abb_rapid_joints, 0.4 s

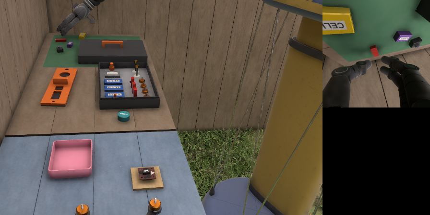R joints 56 82 -120 64 21 12 38, 598 -1020 858, 74 -9 -67, 37 88 30, 24, tips 0 -24 177, 15 22 178, -15 22 178. Torso joints 911. Base. Camera 1039 613 1412, -48 -71 -52, -85 52 7
MoveAbsJ [56.1,82.2,-119.8,63.5,21.4,11.7,38.5], vmax, fine, tool0;
g_MoveTo 23.8;
Set_thumb [0.0,-24.2,177.1];
Set_index [15.2,22.3,178.3];
Set_middle [-15.2,21.9,177.9];
Set_torso [910.9];
Set_base [0.0,0.0,0.0];

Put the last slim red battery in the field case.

MoveAbsJ [49.0,79.9,-119.5,60.7,34.1,8.6,42.7], vmax, fine, tool0;
g_MoveTo 23.2;
Set_thumb [0.0,-24.2,177.0];
Set_index [15.2,22.5,178.4];
Set_middle [-15.2,22.0,177.8];
